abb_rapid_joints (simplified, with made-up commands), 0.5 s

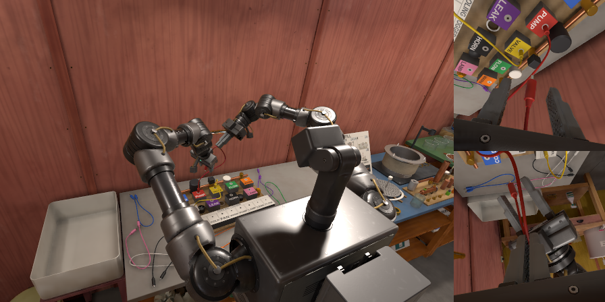R joints 112 17 -109 63 -35 58 73, 642 -21 371, -12 77 -63, -99 -15 0, 3. L joints 116 13 -115 90 -48 6 110, 648 35 265, 40 -31 -86, 83 51 20, 46. Torso joints 719. Camera -231 407 922, 76 -41 -51, -43 -90 7
T_ROB_R: MoveAbsJ [111.9,17.5,-108.8,63.4,-34.7,57.8,72.7], v10, fine, tool0;
T_ROB_R: g_MoveTo 3.1;
T_ROB_L: MoveAbsJ [116.3,13.3,-114.5,89.6,-48.2,5.7,110.0], v10, fine, tool0;
T_ROB_L: g_MoveTo 45.9;
Set_torso [719.3];

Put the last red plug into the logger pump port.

T_ROB_R: g_MoveTo 0.0;
T_ROB_L: MoveAbsJ [116.3,13.3,-114.5,89.7,-48.2,5.6,110.1], v10, fine, tool0;
T_ROB_L: g_MoveTo 0.0;
